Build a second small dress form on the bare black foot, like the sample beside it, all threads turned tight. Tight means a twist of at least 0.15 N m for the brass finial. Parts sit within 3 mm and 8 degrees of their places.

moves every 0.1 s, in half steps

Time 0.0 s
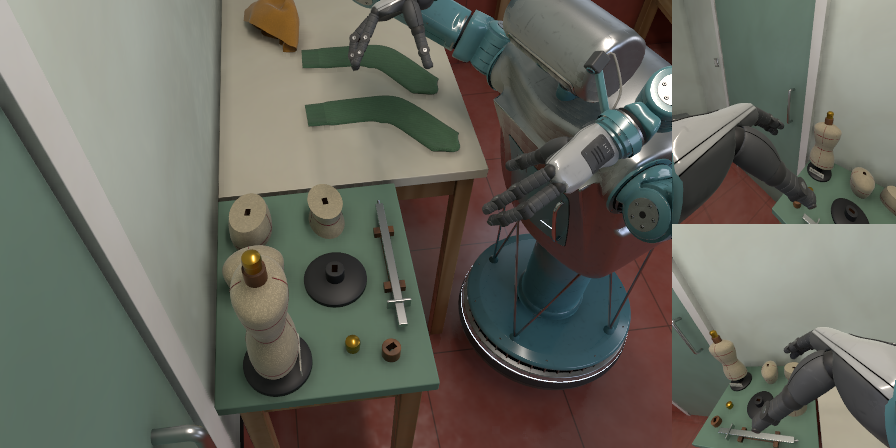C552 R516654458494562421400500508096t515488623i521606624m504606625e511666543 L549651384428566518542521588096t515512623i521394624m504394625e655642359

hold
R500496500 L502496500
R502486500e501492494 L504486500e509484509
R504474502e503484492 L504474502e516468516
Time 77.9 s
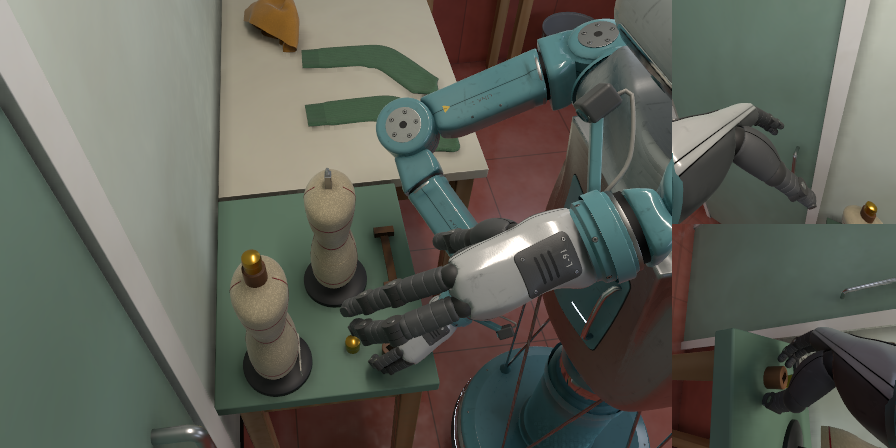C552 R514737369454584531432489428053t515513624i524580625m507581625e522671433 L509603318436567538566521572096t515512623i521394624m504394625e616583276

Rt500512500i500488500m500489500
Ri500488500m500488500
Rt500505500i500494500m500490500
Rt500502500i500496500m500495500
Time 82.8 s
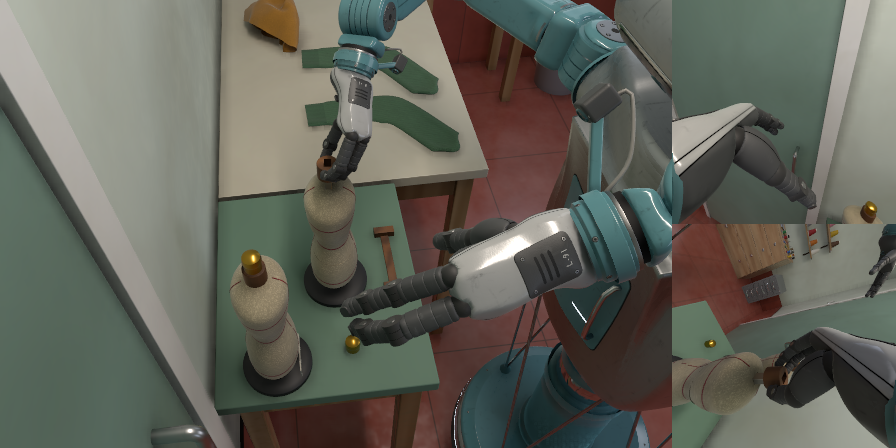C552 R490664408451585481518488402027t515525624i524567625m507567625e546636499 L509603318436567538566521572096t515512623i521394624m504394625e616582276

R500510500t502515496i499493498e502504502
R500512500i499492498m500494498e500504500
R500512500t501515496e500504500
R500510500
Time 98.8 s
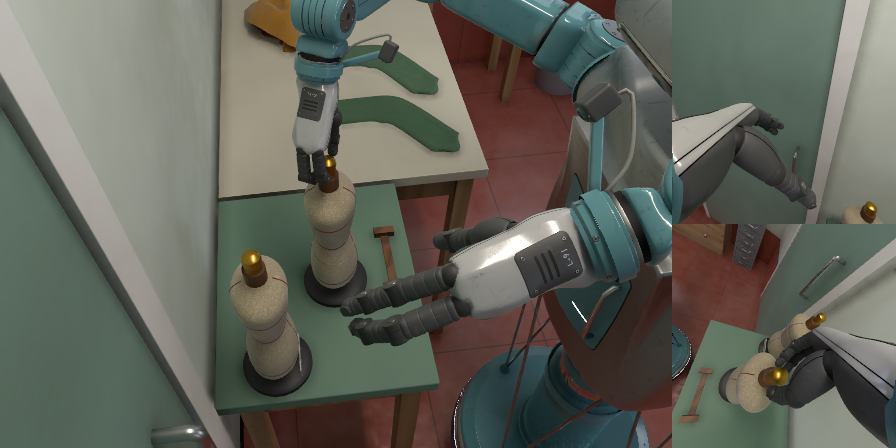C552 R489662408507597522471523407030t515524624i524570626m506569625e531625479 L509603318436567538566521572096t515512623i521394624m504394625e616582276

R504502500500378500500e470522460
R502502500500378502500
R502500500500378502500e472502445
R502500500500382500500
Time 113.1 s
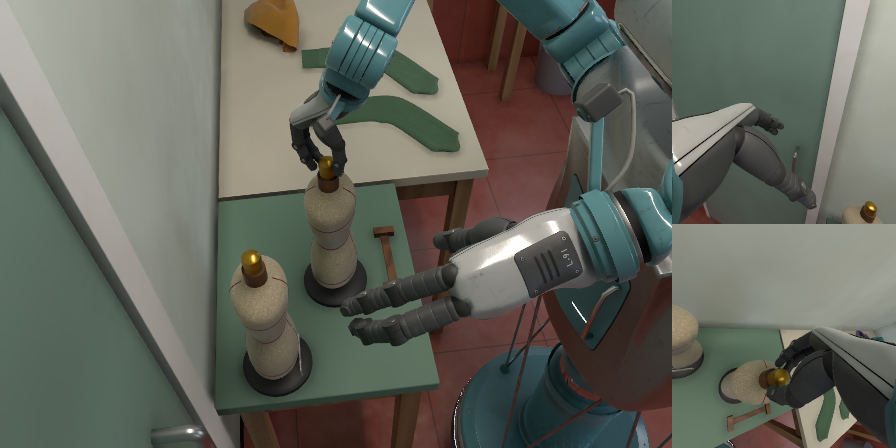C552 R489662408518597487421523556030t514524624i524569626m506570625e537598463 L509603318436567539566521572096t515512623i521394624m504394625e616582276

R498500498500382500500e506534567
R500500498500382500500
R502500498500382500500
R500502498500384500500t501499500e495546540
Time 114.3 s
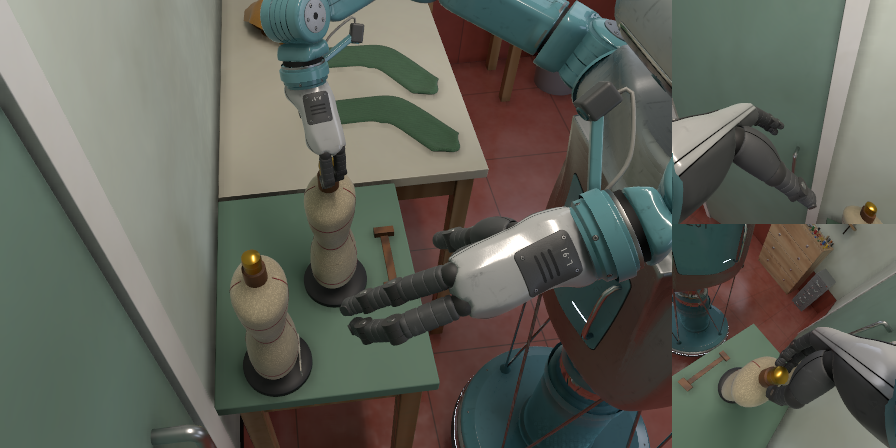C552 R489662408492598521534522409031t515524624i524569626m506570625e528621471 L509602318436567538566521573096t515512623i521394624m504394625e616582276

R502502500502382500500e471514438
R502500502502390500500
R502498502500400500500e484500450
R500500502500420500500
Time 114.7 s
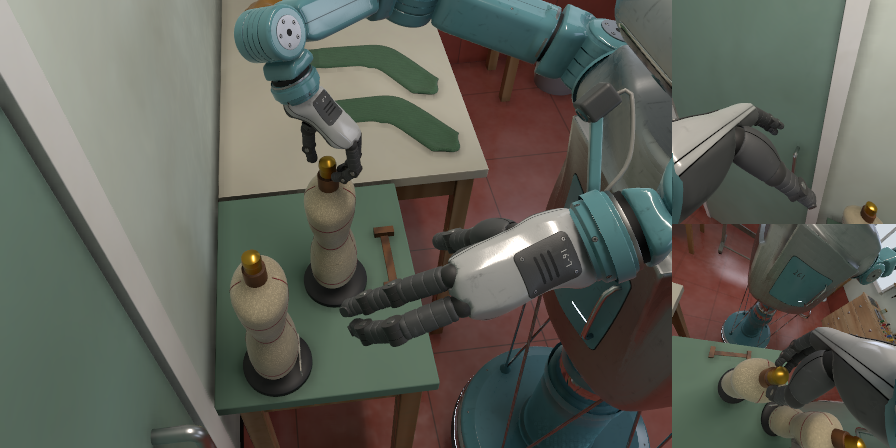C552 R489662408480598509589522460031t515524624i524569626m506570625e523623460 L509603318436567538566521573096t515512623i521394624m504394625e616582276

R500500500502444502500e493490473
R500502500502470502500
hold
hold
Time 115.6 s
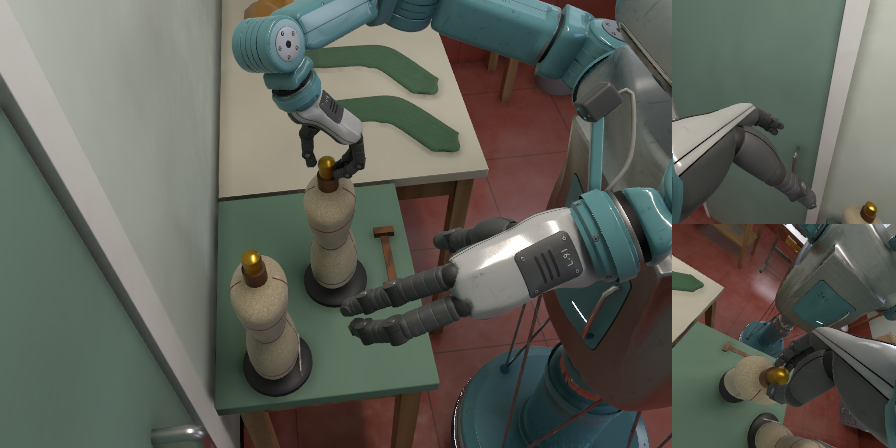C552 R489663408477597504596523483024t515527624i524565626m507566625e522622457 L509603318436567538566521572096t515512623i521394624m504394625e616582276

R500500500500510500500t500504500m500497500
R500500498500528500500t501509498i499494498m500496498
R500500498500550500500t502519494i498490496m499492496e510494521
R498500500500578500500t503522492i498488496m499490495
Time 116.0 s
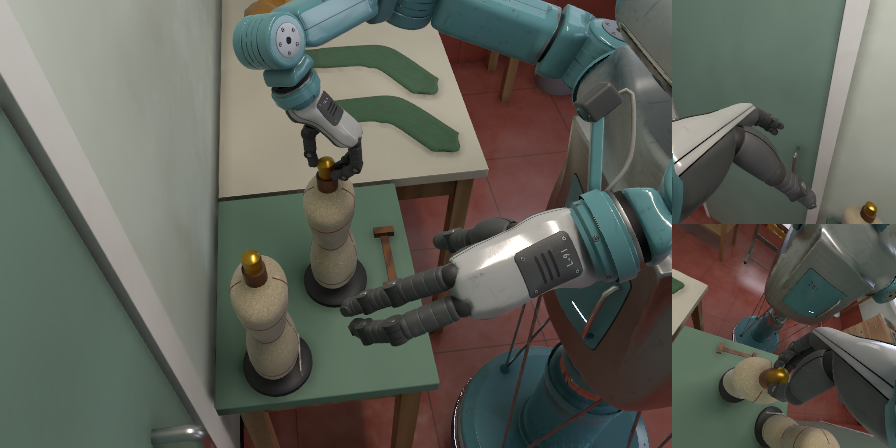C552 R489663408479597509590523464020t515529624i524563625m506564625e523622459 L509603318436567538566521572096t515512623i521394624m504394625e616582276

R498498500500600500500t503519494i499490497m499491497
R498498498498612500500t502519494i499489497m500490497e526488557
R496498498498616500500
R498498500500620500500t502518494i498490497
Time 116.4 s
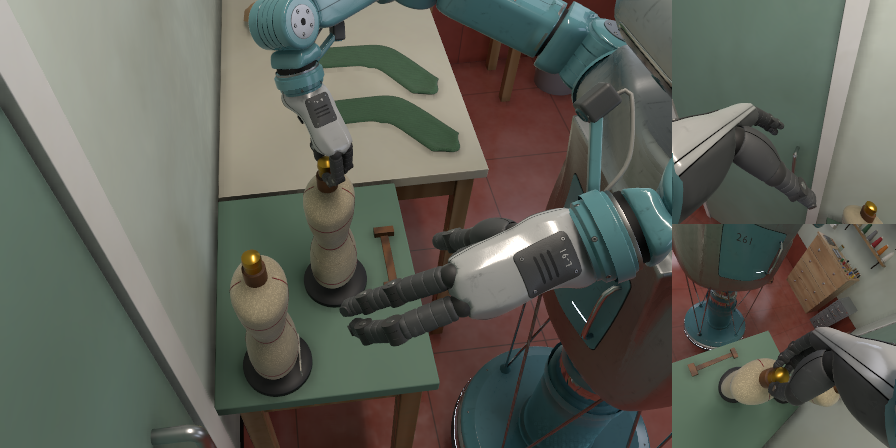C552 R489663408491597521540523411019t515530624i524563625m506564625e527620470 L509603318436567538566521572096t515512623i521394624m504394625e616582276

R498498502500620500500t502516496i498491498m500492497e537476550
R498498502500620500500t502514496i498492498m500493497
R498498502500614500500t502512497e535460526
R498498500498588500500t502511497i499493498m499494498
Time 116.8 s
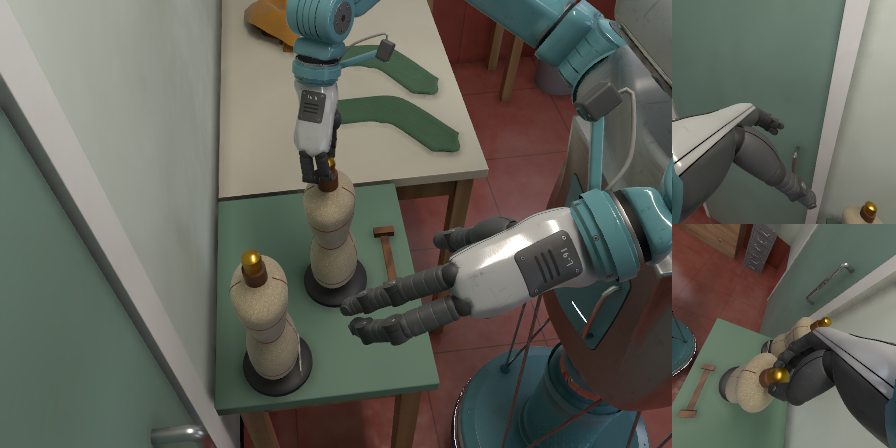C552 R489663409509597521460523411020t515529624i524563626m507564625e534614478 L509603318436567538566521572096t515512623i521394624m504394625e616582276

R498498500498558500500t502510497i499494498m499495498
R498498500500544500500t502509497i499495498
R498498500500540500500t502508498m500496498
R500498500500540500500t502509498e511476495
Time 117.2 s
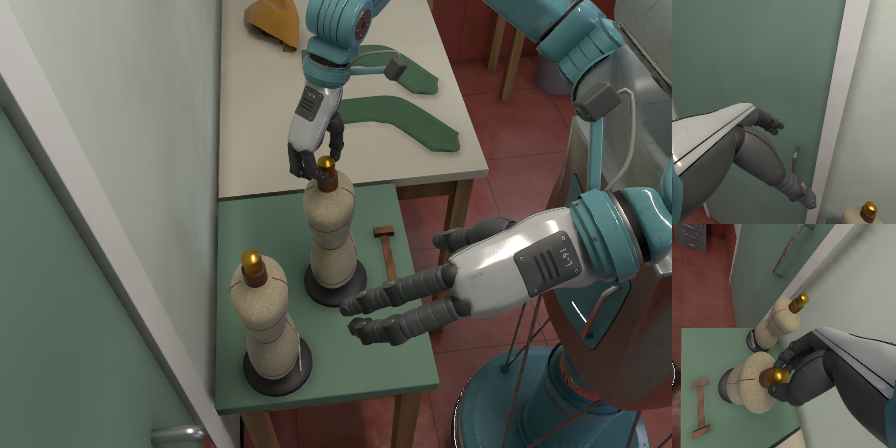C552 R489663408516597516431523431020t515529624i524563625m506564625e537610478 L509603318436567538566521572096t515512623i521394624m504394625e616582276

R500498500500540500500t503513497i499492498m500494498
R500500500500486500500t503514496
Ri498492498
Rt501514496
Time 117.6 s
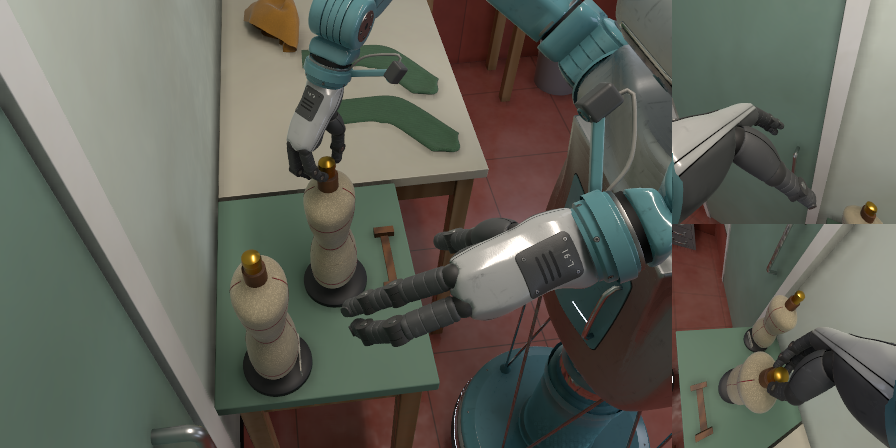C552 R489663408517597515430523432019t517529624i524563626m506564625e537610478 L509603318436567538566521572096t515512623i521394624m504394625e616582276

hold
hold
R500500500500524500500t500513497
R500500502500552500500
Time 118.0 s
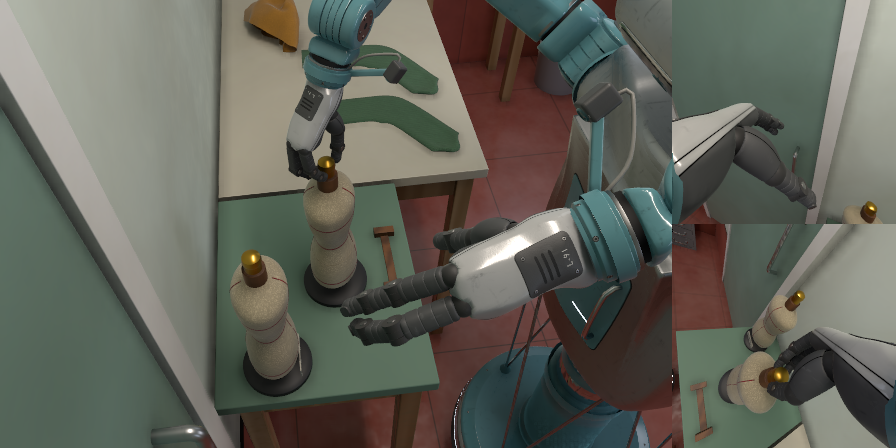C552 R489663408517597514426523436020t516529624i524563626m506564625e537609478 L509603318436567538566521572096t515512623i521394624m504394625e616582276

R500500500500578500500t501512497m500495498
R500500500502598500500t501511497i499493498
R500500502502612500500t501510497i499494498m500496498e507450453
R502498504500618500500t501509497
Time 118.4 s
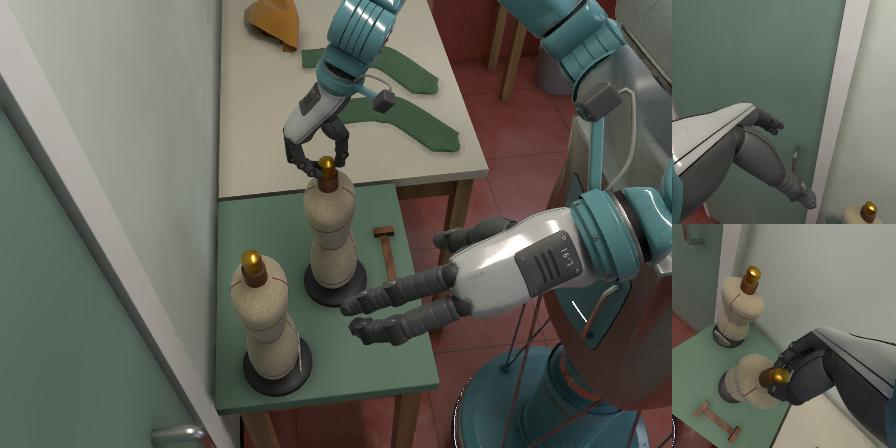C552 R489663408523597501403523495020t515529624i524563626m506564625e539602472 L509603318436567538566521572096t515512623i521394624m504394625e616582276

R502498504500620500500m500496499
R502498502500620500500t502511497e485480436
R502498502502618502500t502514496i499492498m500494498
R502498500502618502500t502515496m500493497
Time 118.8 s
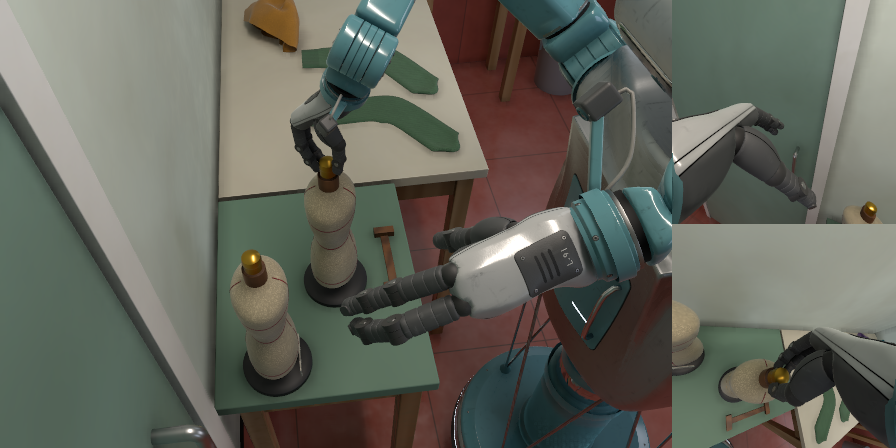C552 R490663408516597484432523570020t514529624i524563625m506564625e537596460 L509603318436567538566521572096t515512623i521394624m504394625e616582276

R502498500500618500500
R502498500500618500500t503514496e487498440
R504498500500612500500t503513497m500494498
R504498500502602500500
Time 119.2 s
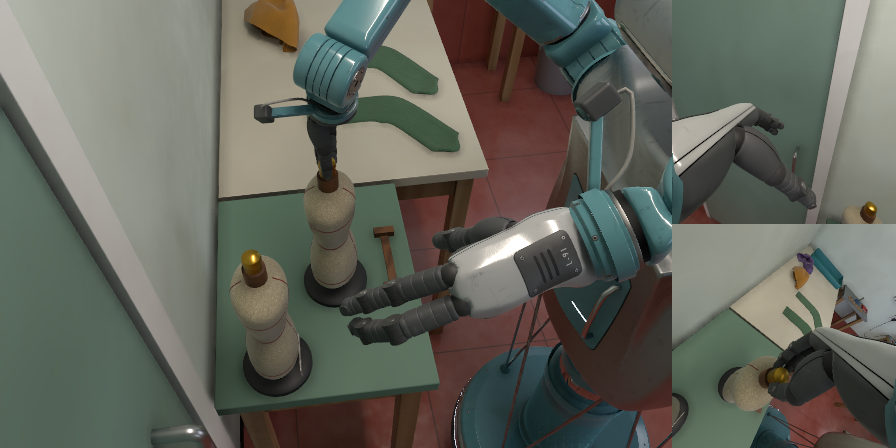C552 R490663408499597477507523597020t515529624i524563626m506564625e534596448 L509603318436567538566521573096t515512623i521394624m504394625e616582276

R502498500502580500500t502512497i498493498
R500498500500556500500t502511497m500495498
R500498500500530502500t502509498i499494498
Rm500496498
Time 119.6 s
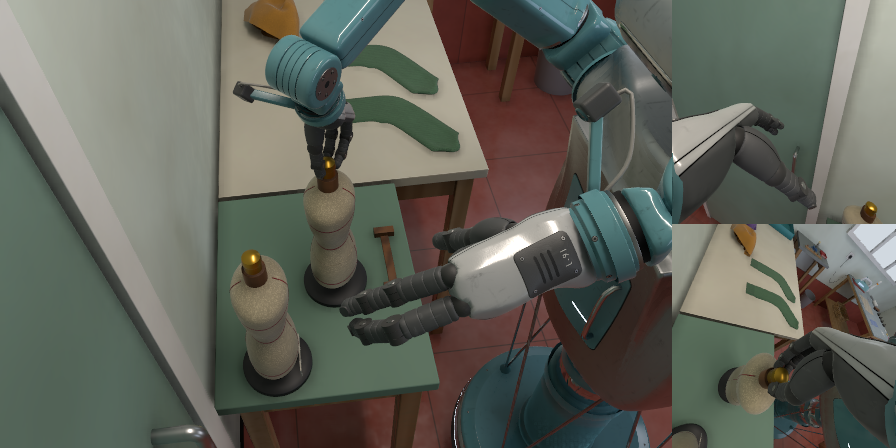C552 R489663408489597480547522585020t515529624i524563626m507564625e532598444 L509603318436567538566521572096t515512623i521394624m504394625e616582276

R500498500500500500500t502508498
hold
hold
R500498500500498500500t501504499i499497499m500498499
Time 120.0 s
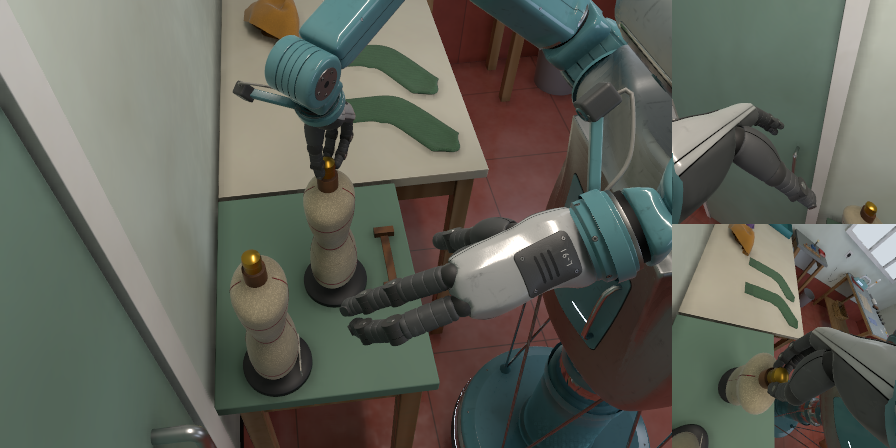C552 R489663408489597480548522585020t515529624i524563626m507564625e532598444 L509603318436567538566521572096t515512623i521394624m504394625e616582276

R500498500500492500500t499500500i500500501m500500501e506494499
R500498500500472500500t500499500i500501500m500501500e510490503
R500498500500448500500t500498500i500501500m500502500
R498500502500422500500t500498500i500502499m500502499
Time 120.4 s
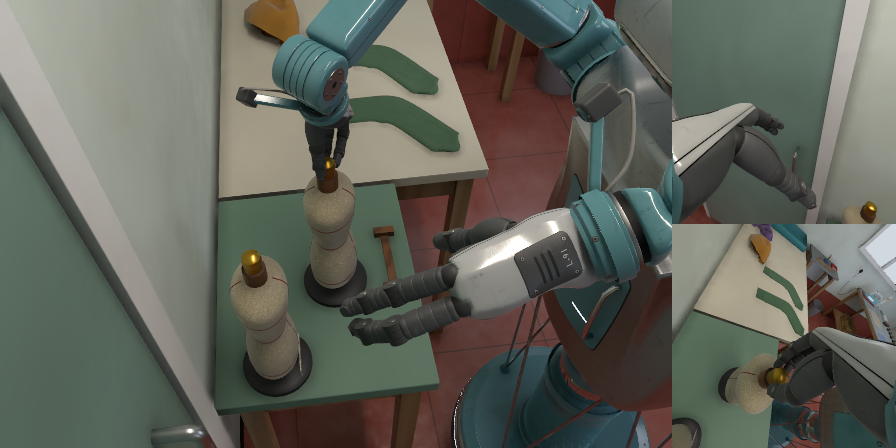C552 R489662408493597479530522593024t515527624i524565626m507566625e533597445 L509603318436567538566521572096t515512623i521394624m504394625e616582276

R498500502500400500500t500497500i500503500m500503500
R496500500498388500500t500497500i500504500m500503500e514494550
R496500500498382500500t500498500i500504500
R498500500500380500500
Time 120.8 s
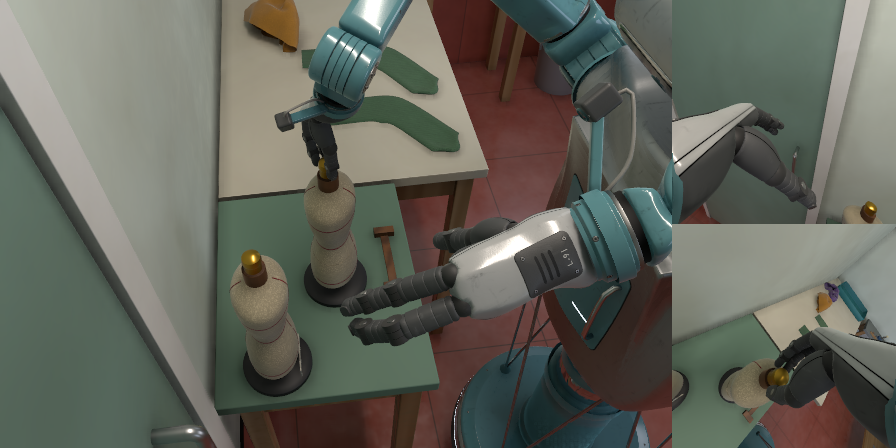C552 R489663408510597479457523587030t515524624i524569626m507569625e536596455 L509603318436567539566521572096t515512623i521394624m504394625e616582276

R498500498500380500500e512514568
R498500498500382500500
R498500496500382500500i499499500
R500502498500380500500e505540563
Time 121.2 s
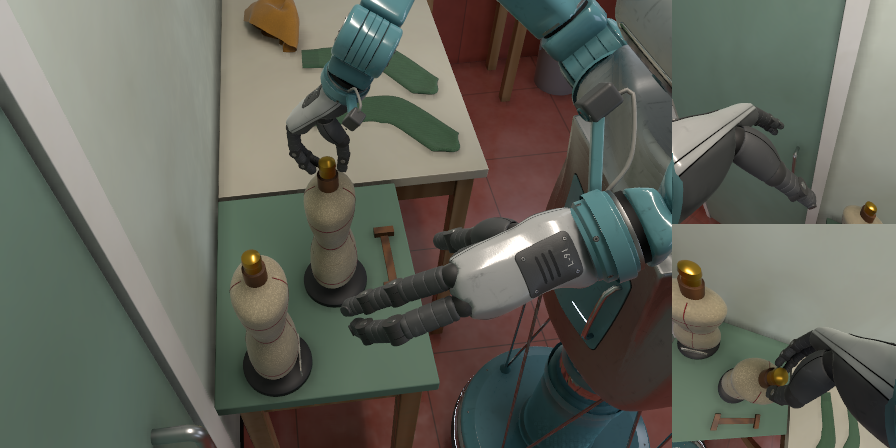C552 R489662408522597494406523524031t515524624i524570626m507569625e537601469 L509603318436567539566521572096t515512623i521394624m504394625e616582276

R500500498498380500500
R500500498498380500500
R502500498500380500500e491546529
R502500498500380500500
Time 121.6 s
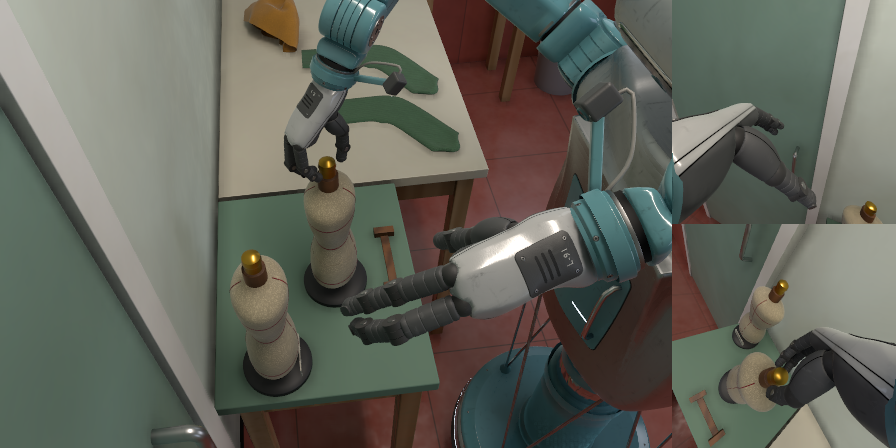C552 R490663408519597513420523444031t515524624i523569626m507569625e537611479 L509603318436567538566521572096t515512623i521394624m504394625e616582276

R502500498500380500500
R502502500500380500500
R502502500500380500500e471532475
R502500500500380500500
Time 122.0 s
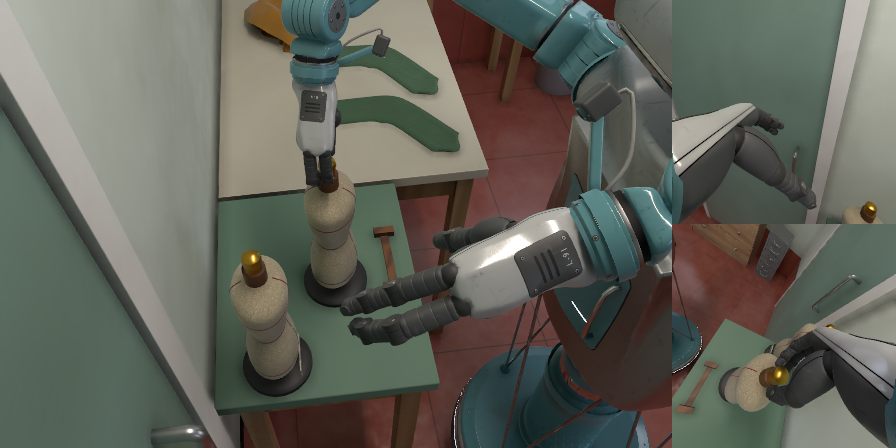C552 R489663409503597522490522403031t515524624i523569626m507569625e531619477 L509603318436567538566521572096t515512623i521394624m504394625e616582276

R502498498500380500500
R504500500500380500500e466514442
R502502502500380502500
R502500502500386502500
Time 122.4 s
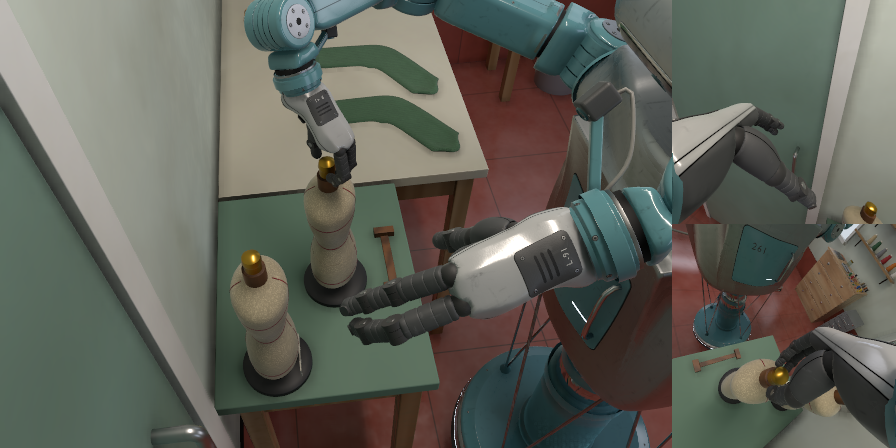C552 R489662409485598516567522429031t515524624i523569626m507569625e525623466 L509602318436567538566521573096t515512623i521394624m504394625e616582276

R502502502500396500500e480504447
R500500500500418500500
R500498500500442500500e495490473
R500500500502470500500
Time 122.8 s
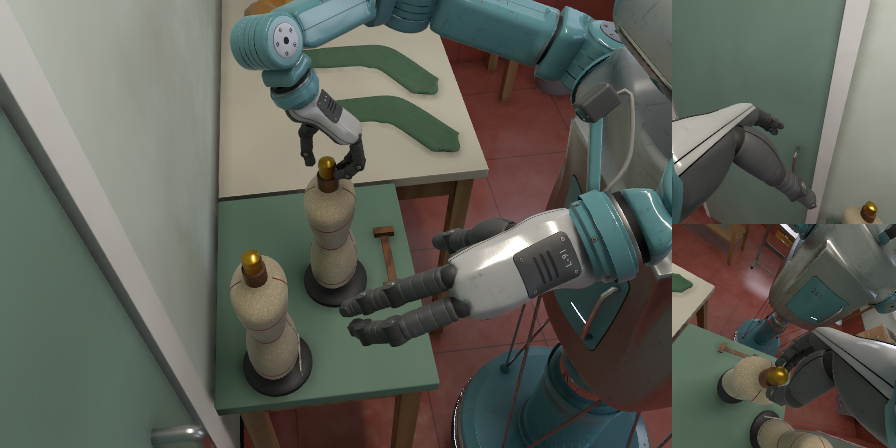C552 R489662408479598504596522480031t515524624i523569626m507569625e522623457 L509603318436567538566521572096t515512623i521394624m504394625e616583276

R502500502
hold
hold
hold
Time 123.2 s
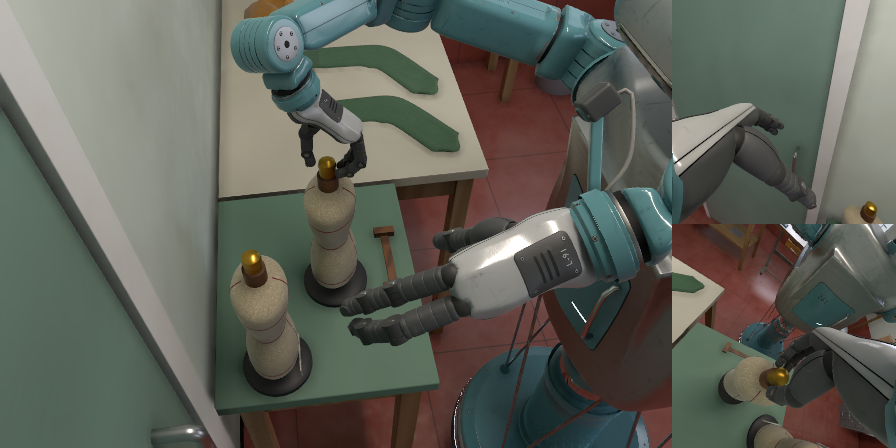C552 R489663409478598504596522484031t515524624i523569626m507569625e522623456 L509603318436567538566521572096t515512623i521394624m504394625e616582276

R500500500500502502500t500505500i500494500m500495500
R498500500500504502500
R498500500500506500500t500505500i500495500m500495500
R500500498500512500500t500504499i500497499m499498499
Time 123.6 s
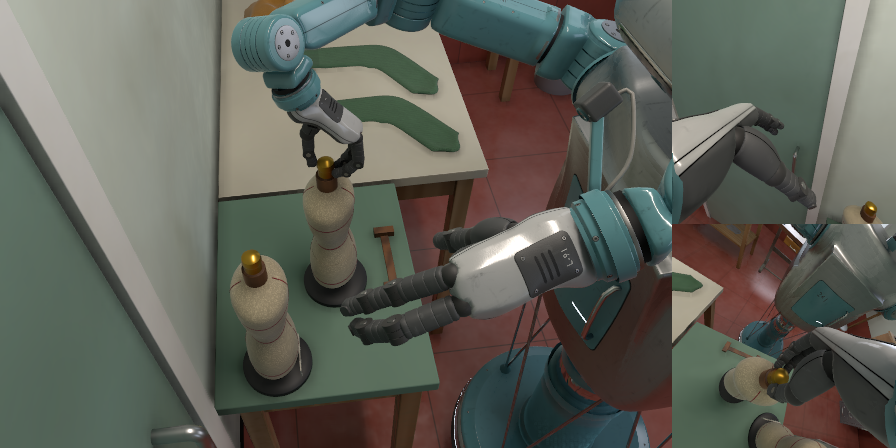C552 R489663409478597504596523482023t515527625i524565626m507565626e522623457 L509603318436567538566521572096t515512623i521394624m504394625e616582276

R500500498500528500500t501515496i499492497m499494497
R500500500498550500500t503524492i498488496m499490495e509498523
R498500498498578500500t503522493
R498500498500600500500m500489496e520492551
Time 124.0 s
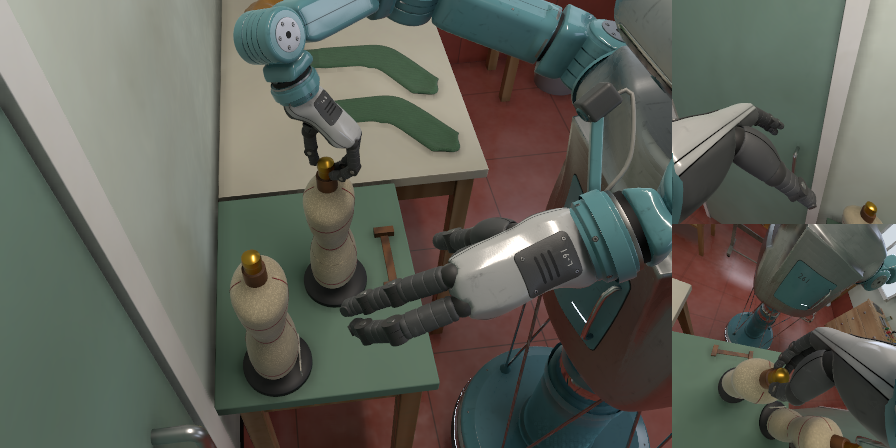C552 R489663408481597511584522450019t514530624i523563625m506565625e523622461 L509603318436567538566521572096t515512623i521394624m504394625e616582276

R498500498500612500500t503520493
R496500500500616500500t503519494i499490497m500490497e531486560
R496500500500618500500t503518494i499491497
R496500500500620500500t503517495m500491497e537474548
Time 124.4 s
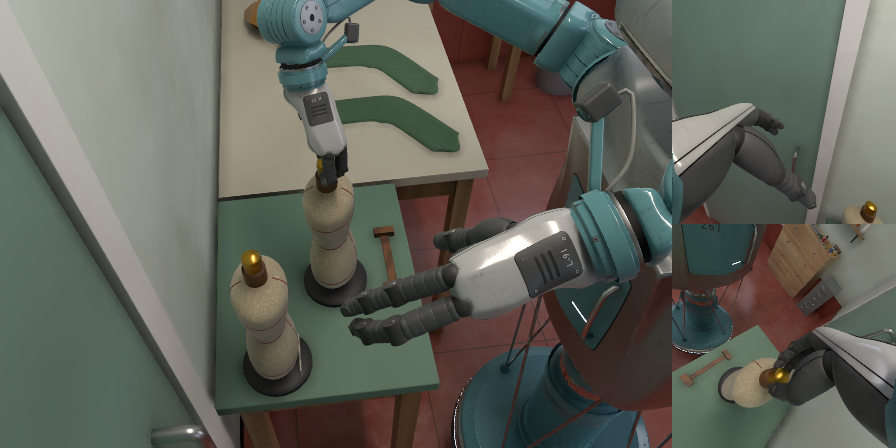C552 R489663408495597522521523405020t514529624i524563625m506565625e529620473 L509603318436567538566521572096t515512623i521394624m504394625e616582276

R498500500500620500500t503515496i498492498m500492497
R498500502500620500500t503514496e537460528
R498500502498620500500i499493498m499493497
R498500502498614500500t503513497e526452499
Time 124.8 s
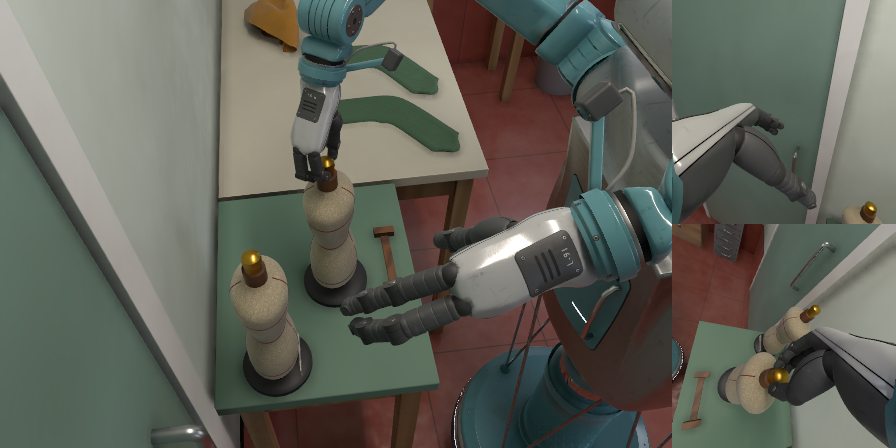C552 R489663408513597518441522422020t515529624i524563625m506565625e536612479 L509602318436567538566521572096t515512623i521394624m504394625e616582276

R498500502498588500500t503512497i499494498m500494498
R498500500500560500500
R500500500500498500500t502510498i499495499m500496499
hold
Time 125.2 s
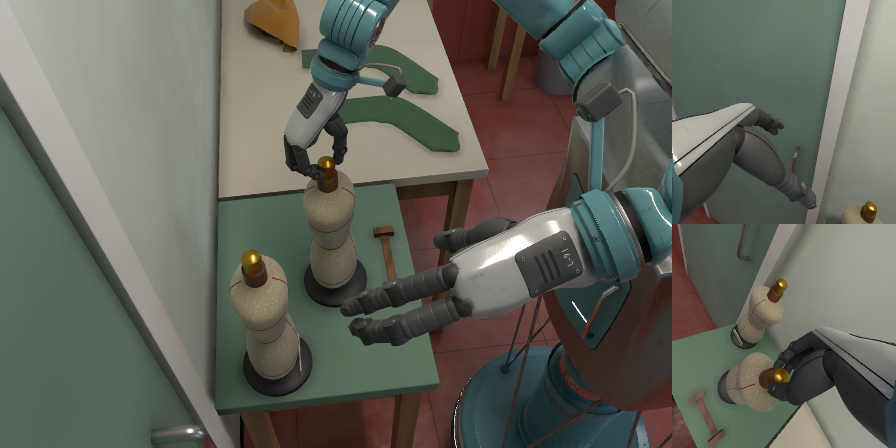C552 R489663408519598511416522450020t516529624i524563625m506564625e538607478 L509603318436567538566521572096t515512623i521394624m504394625e616582276

hold
Rt500509497
hold
hold
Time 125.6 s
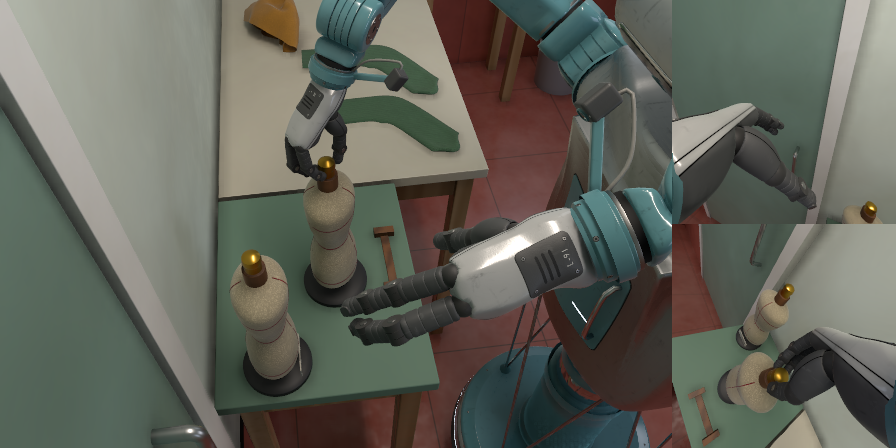C552 R489663408518598512419522445020t516529624i524564626m506564625e538608478 L509603318436567538566521572096t515512623i521394624m504394625e616582276

R500500502500522500500
R500500502500546500500e508474487
R500500500500572500500t500511497i498493498m500495498
R500500502502592500500
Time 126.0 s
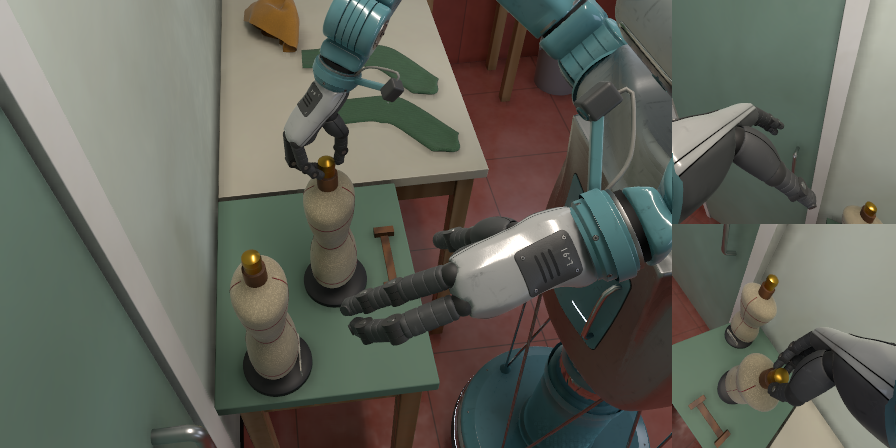C552 R489663408521598506407522471020t515529624i524563626m506564625e539604476 L509602318436567538566521572096t515512623i521394624m504394625e616582276

R500500502502604498500i499494498e502456446
R500500502500610500500
R500500502500614500500e488480442
R502500502500614500500t503513497i499494498m500494498
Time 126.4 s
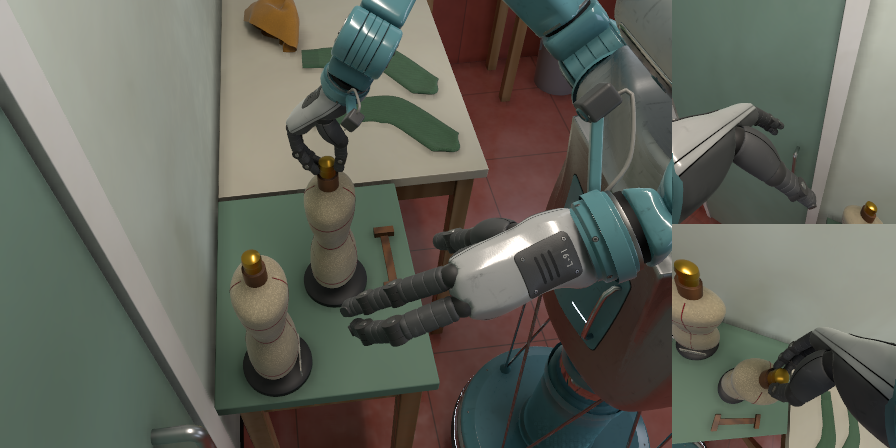C552 R489663408520597490413522545020t514529624i524563625m506564625e538597464 L509603318436567538566521572096t515512623i521394624m504394625e616582276

R502502502500612500500t503514496i498493498m500493497
R502500502500612500500
R504500500500612500500e489492438
R504500500500612500500
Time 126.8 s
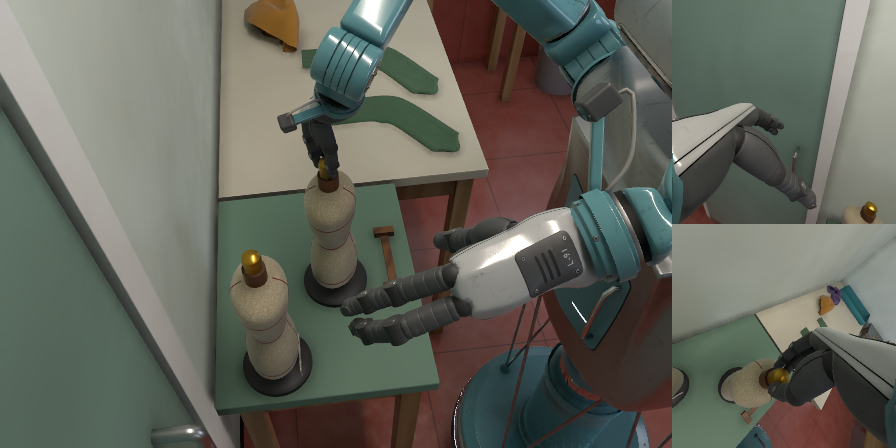C552 R489663408507597478473523593020t515529624i523563625m506564625e535595452 L509603318436567538566521573096t515512623i521394624m504394625e616582276

R502500500502606500500 L500500500
R502500500502594500500t502515496
R502500498500572500500
R502500498500550500500e496502481
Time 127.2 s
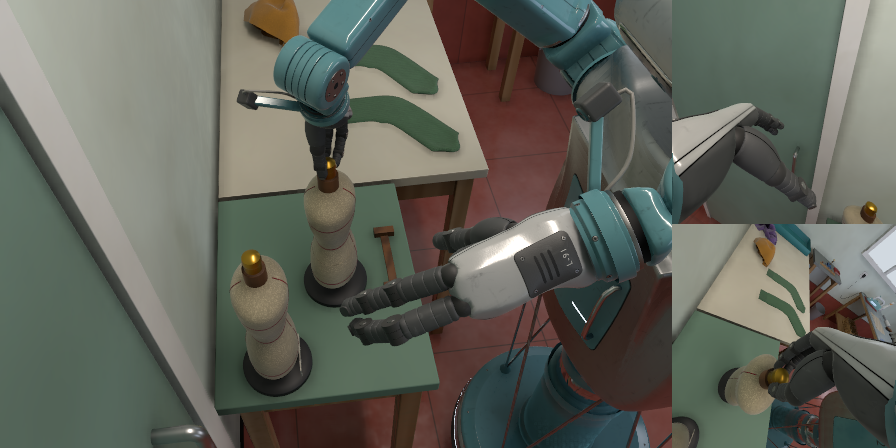C552 R489663408492597479537522590020t514529624i523563625m506564625e533597445 L509603318436567538566521572096t515512623i521394624m504394625e616582276

R500500500500528500500
hold
hold
hold
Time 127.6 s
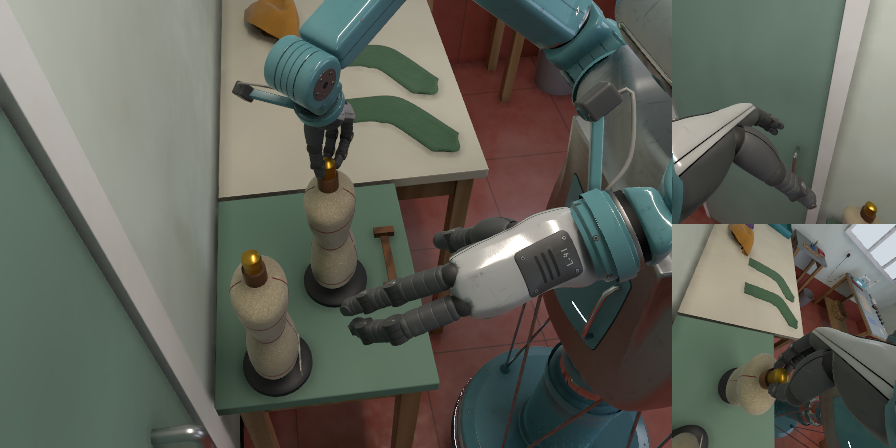C552 R489663408489598481548522585020t514529624i523563625m506564625e533597443 L509603318436567538566521572096t515512623i521394624m504394625e616582276

R500500500500496500500t502507499i500496499m500497499
R500500500500490500500t499500500i500499500m500499500
R500500500500472500500t500499500i500501500m500501500
R498500500500450500500t500499500i499502500m500502500
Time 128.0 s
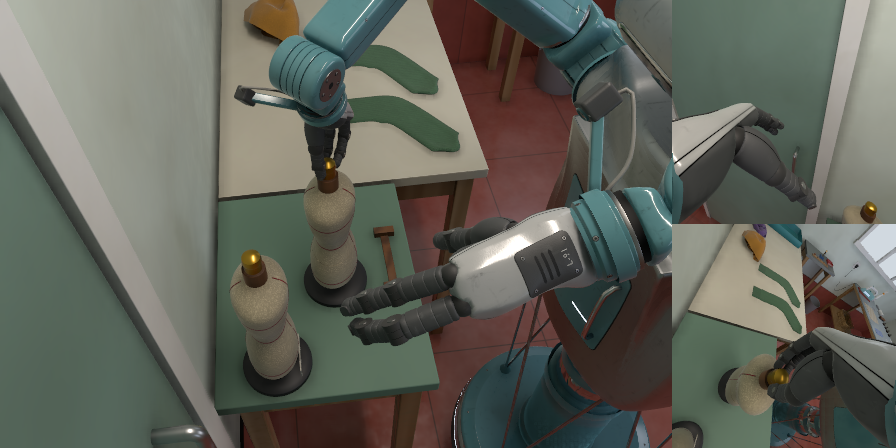C552 R489663408492598479535522591023t514527624i524564626m506565625e533597444 L509603318436567538566521572096t515512623i521394624m504394625e616582276

R498500502500422500500t500499500i500503500m500503500
R498500502498400502500t500498500i500503500m500503500e514490540
R498500500498388502500t500497500i500503500m500503500
R498500500500382500500t500498500i500503500
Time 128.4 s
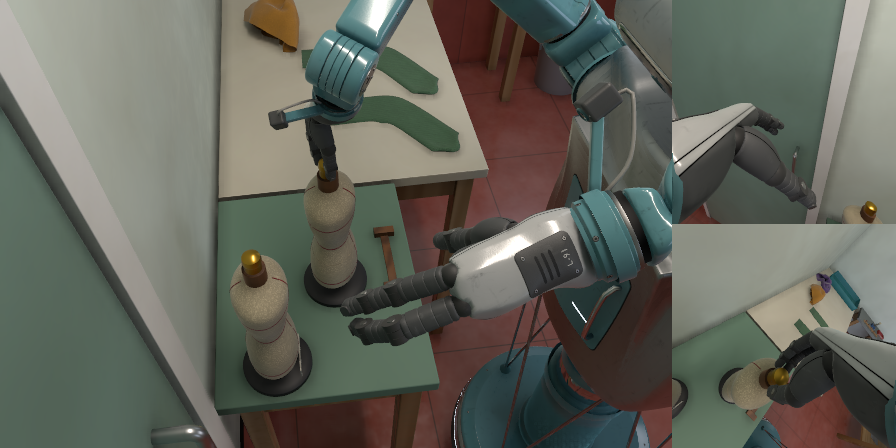C552 R489663408507597479466523591029t514525624i523568626m506569625e535595452 L509603318436567539566521572096t515512623i521394624m504394625e616582276

R496500500500380500500e513506564
R496500498500382500500t501499500
R498498498500382500500
R500500498500380500500e508532569
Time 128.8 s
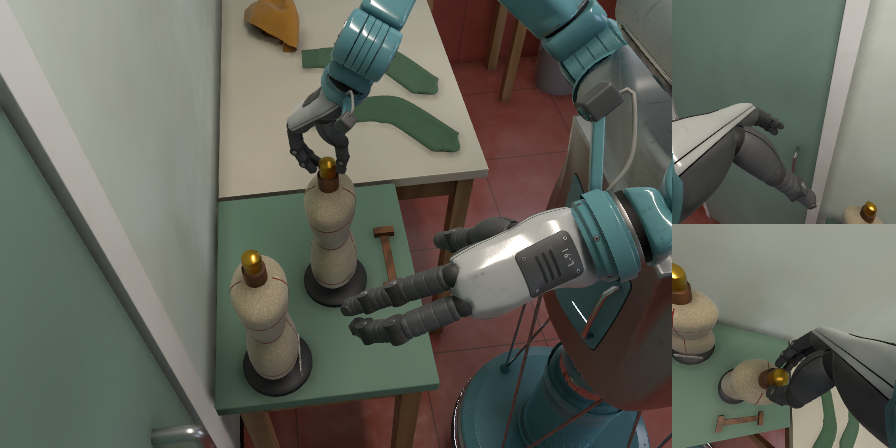C552 R489663408521597492409522534031t515524624i523569626m506570625e537599466 L509602318436567539566521572096t515512623i521394624m504394625e616582276

R500502498500380500500
R500500496500380500500
R500500498500380500500e495550544
R500500498500380500500
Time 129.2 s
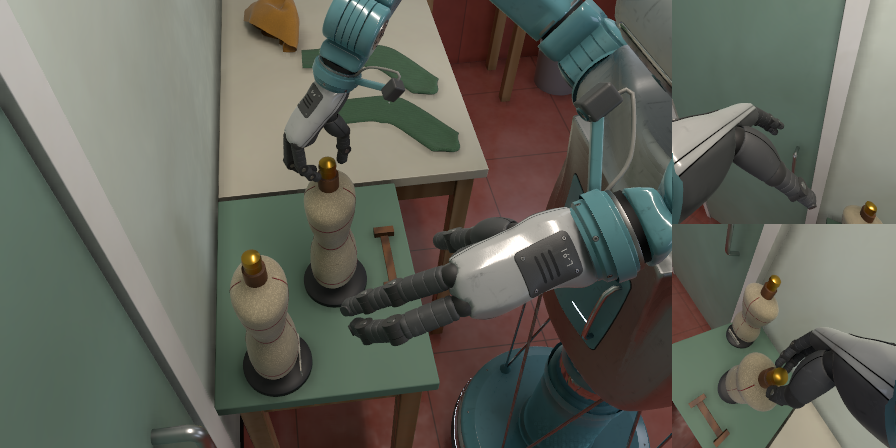C552 R489663408519598511415522453031t515524624i523569626m506570625e538608477 L509603318436567538566521572096t515512623i521394624m504394625e616582276

R502500498500382500500
R502500498500380500500e478540500
R502502500500380500500
R502502498500380500500
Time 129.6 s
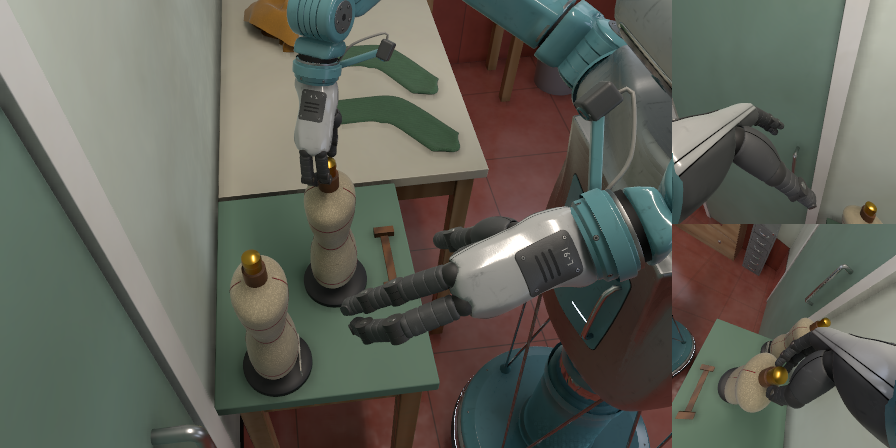C552 R489663409505598522479522405031t515524624i523569626m506570625e533617478 L509602318436567538566521572096t515512623i521394624m504394625e616582276

R504502500502380500500e464528460
R504500500502378502500
R502500500500378502500
R502502502500380500500e469512438
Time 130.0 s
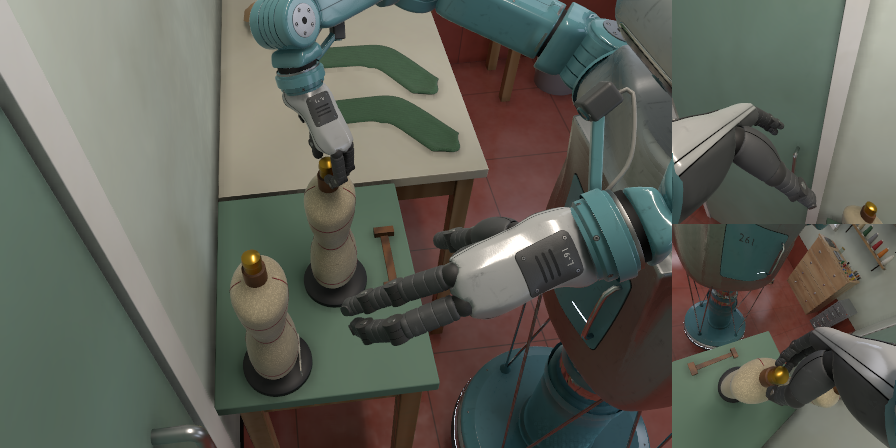C552 R489663408486598517559522423031t515524624i523569626m506570625e526623469 L509602318436567538566521573096t515512623i521394624m504394625e616582276

R502500502500386500500
R502498502502396500500
R502500500502418500500e488502460
R500502500500444500500e495488475
